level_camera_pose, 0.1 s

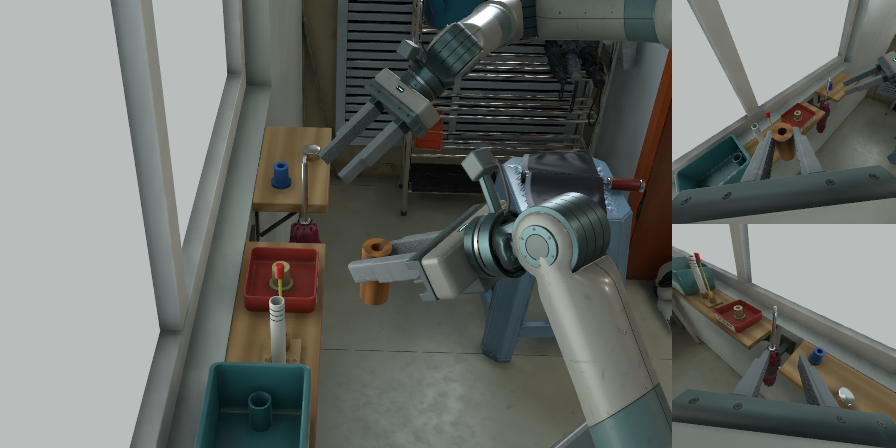R 16 762 1145, -71 57 -41, -50 0 87, 52. L 53 642 763, -64 57 52, 64 0 77, 32. Camera 831, 1 61 79, 100 -2 0
R504691536429557459450500587052 L513661441436557552564500577032

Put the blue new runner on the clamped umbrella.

R497691550427557462453500588052 L513661441436557552564500577022
